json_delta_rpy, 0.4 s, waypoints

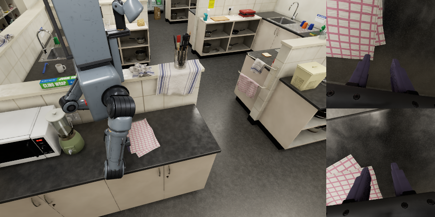R 34 -35 1008, 0 0 -100, -98 21 0, 42. L 102 268 1007, 0 0 -100, -98 22 0, 41. Base. Camera -55 -835 2139, 33 65 -68, 89 -46 0

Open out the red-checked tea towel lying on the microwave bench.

{"right": {"position": {"x": 54.8, "y": 28.9, "z": -74.1}, "rotation": {"roll": -0.6, "pitch": -2.5, "yaw": 2.9}}, "left": {"position": {"x": 40.4, "y": 28.1, "z": -72.3}, "rotation": {"roll": -0.2, "pitch": -2.1, "yaw": 3.2}}, "base": {"forward": -0.2, "left": 0.0, "turn_left": 0.0}}
